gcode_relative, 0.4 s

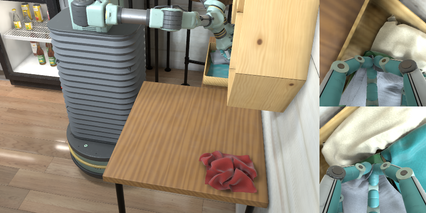R 695 61 44, 49 8 -87, -74 -49 -46, 0, tips 0 -11 145, 5 4 143, -6 5 143. L 695 166 45, 49 -8 -87, 75 -48 47, 1, tips 0 10 145, 6 -5 144, -6 -5 144. Base. Camera 622 -1406 846, -16 77 -62, 98 21 0

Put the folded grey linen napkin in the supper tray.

T1 G91 G1 X0.9 Y-0.3 Z0.6 A0.2 B0.1 C0.0 S0.0
T1 M100 (index) 1.4 0.0 0.8
T1 M100 (middle) -1.0 0.6 0.9
T2 G91 G1 X0.6 Y-0.4 Z0.3 A0.0 B0.0 C0.0 S0.0
T2 M100 (index) 1.0 -0.9 0.4
